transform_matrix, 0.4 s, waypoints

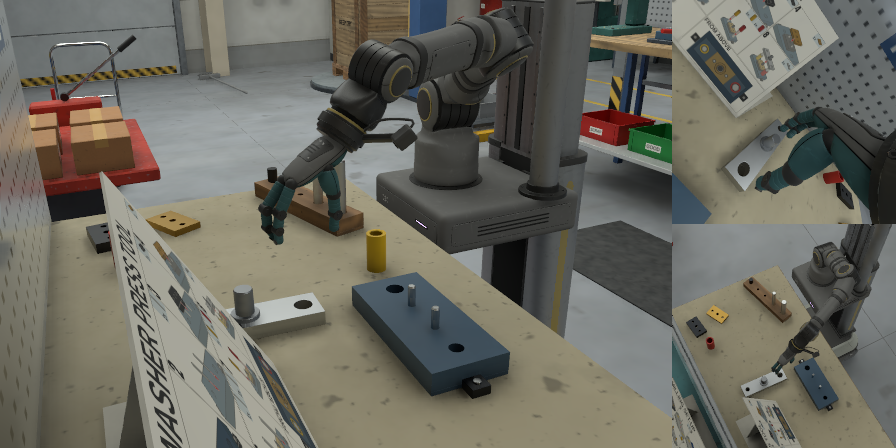R 496 391 133, 6 -2 -100, 99 12 6, 68, tips 12 -1 104, 20 79 105, 5 80 105. Base. Camera 722 1095 442, -33 -86 -38, -93 37 -3
matrix: -0.120 0.991 0.064 0.496 0.992 0.122 -0.024 0.391 -0.032 0.060 -0.998 0.133; gripper: 0.068; thumb: 0.012 -0.001 0.104; index: 0.020 0.079 0.105; middle: 0.005 0.080 0.105
base: 0.000 0.000 0.000

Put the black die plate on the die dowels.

matrix: -0.105 0.994 0.044 0.588 0.993 0.107 -0.053 0.262 -0.057 0.038 -0.998 0.137; thumb: 0.012 -0.001 0.105
